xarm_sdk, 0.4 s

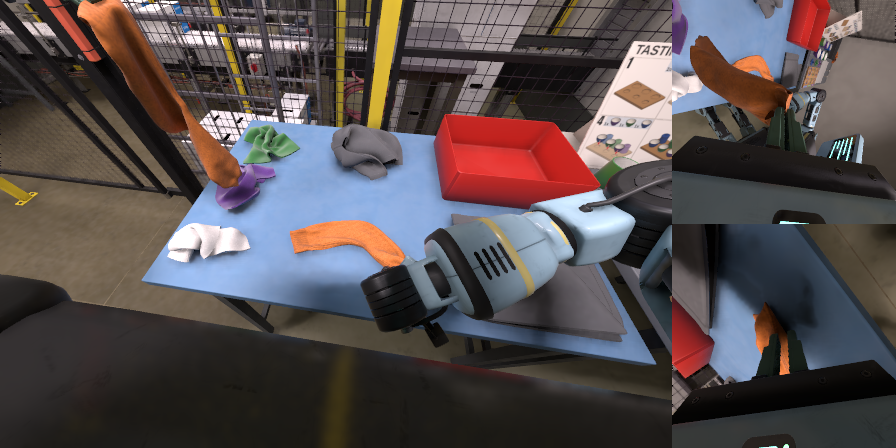R 387 -116 23, 46 -31 -83, -69 46 -56, 12. L 527 374 439, 0 -83 -56, 0 -56 83, 3. Base. Head 8 54. Camera 185 11 501, 57 9 -81, 15 -99 0
right.set_servo_cartesian([387.4, -115.7, 23.4, -146.2, -0.1, -123.9])
right.set_gripper_position(91)
left.set_servo_cartesian([526.6, 373.8, 438.9, 124.1, -0.3, -0.1])
left.set_gripper_position(21)
base.move(0.0, 0.0, 0.0)
head.move(8.5, 54.5)

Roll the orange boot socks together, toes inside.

right.set_servo_cartesian([379.2, -111.9, 36.1, -146.2, -0.1, -123.9])
right.set_gripper_position(114)
left.set_gripper_position(0)
base.move(0.2, 0.0, 0.0)
head.move(8.3, 54.5)
